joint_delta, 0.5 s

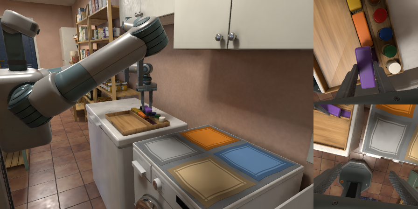R joints 123 28 -91 101 -58 98 -104, 513 -96 347, 0 0 -100, 0 -100 0, 128. L joints 100 20 -99 70 -79 88 126, 726 120 123, -1 0 -100, 97 -24 -1, 39. Torso joints 661. Base. Camera 41 -971 505, 55 79 -27, 82 -57 0

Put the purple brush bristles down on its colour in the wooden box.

R500500500501500500500500 L468447488437484470578497 B500500500
